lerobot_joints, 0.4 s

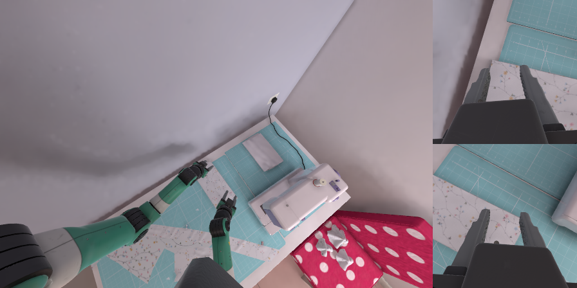R joints -43 -2 75 -26 -48 51, 310 -13 173, 55 9 -83, 10 -99 -3, 40. L joints -4 -2 78 -3 -45 7, 367 187 173, 51 1 -86, 3 -100 0, 40. Torso joints 600. Base. Camera 244 34 991, 29 22 -93, 61 -79 0
{"right_j1.pos": -43.5, "right_j2.pos": -1.6, "right_j3.pos": 75.4, "right_j4.pos": -25.6, "right_j5.pos": -47.6, "right_j6.pos": 51.3, "right_grip.pos": 50, "left_j1.pos": -3.6, "left_j2.pos": -2.0, "left_j3.pos": 77.8, "left_j4.pos": -3.5, "left_j5.pos": -45.1, "left_j6.pos": 7.1, "left_grip.pos": 50, "t1.pos": 599.9, "forward.pos": 0.0, "left.pos": 0.0, "turn_left.pos": 0.0}

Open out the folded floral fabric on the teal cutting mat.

{"right_j1.pos": -43.5, "right_j2.pos": -1.4, "right_j3.pos": 74.5, "right_j4.pos": -25.8, "right_j5.pos": -47.0, "right_j6.pos": 51.7, "right_grip.pos": 50, "left_j1.pos": -3.6, "left_j2.pos": -1.8, "left_j3.pos": 76.9, "left_j4.pos": -3.5, "left_j5.pos": -44.4, "left_j6.pos": 7.1, "left_grip.pos": 50, "t1.pos": 557.0, "forward.pos": 0.0, "left.pos": 0.0, "turn_left.pos": 0.0}
